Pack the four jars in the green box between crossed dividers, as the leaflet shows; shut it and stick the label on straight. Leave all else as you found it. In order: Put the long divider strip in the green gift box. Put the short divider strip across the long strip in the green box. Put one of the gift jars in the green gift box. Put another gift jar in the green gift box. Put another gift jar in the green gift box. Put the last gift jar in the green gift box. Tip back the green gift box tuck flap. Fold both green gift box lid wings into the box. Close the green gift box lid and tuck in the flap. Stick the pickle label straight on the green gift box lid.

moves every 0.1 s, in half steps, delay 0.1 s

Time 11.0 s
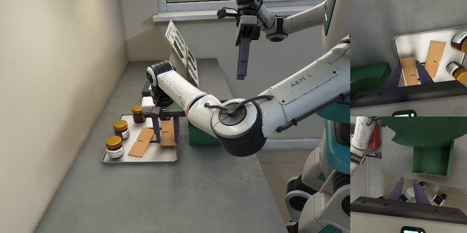C530 R548582439485580441509560579034e604565525 L486630423500598521400500502049e524568345

L489424457502504501500
L488416442508508503500
L487412426512512507500
L490414416517518510500
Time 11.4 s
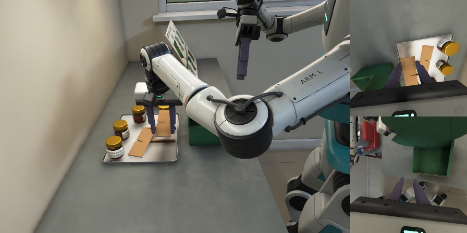C530 R548582439485579441509560579034e604565525 L483613413499597525400497506049e524562336

L494418411522522514500
L496420408524524515500
L499422410524526515500
L507430416527528515500
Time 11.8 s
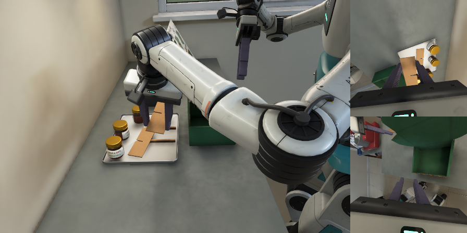C530 R548582439485579441509560579034e604565525 L482595393494591541404484521049e532553314

L530450435527530515500
L555470456527534515500
L586494481527538515500
L609512501528542513500
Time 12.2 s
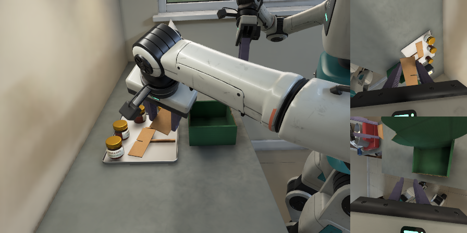C530 R548582438485579441509560579034e604565525 L490585381496580560414467538049e548540295

L618522515526542512500e561414475
L611524527526540512500
L592524550525540513500
L572524575522538514500
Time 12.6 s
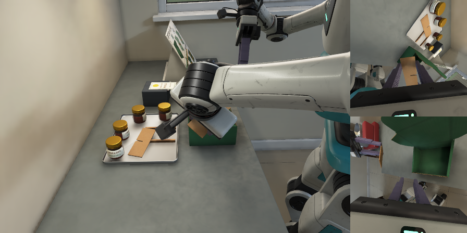C530 R548582439485579441509560579034e604565525 L514590384509568573432451554049e562521288

L548522600521534513500
L531520617519530514500
L523518621518526513500
L521520617516522512500
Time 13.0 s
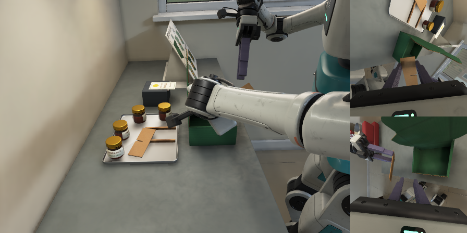C530 R548582439485580441509560579034e604565525 L524595407522557579452436560049e553536292

L518522600512516511500
L516522579508512509500
L512518551
L507514528
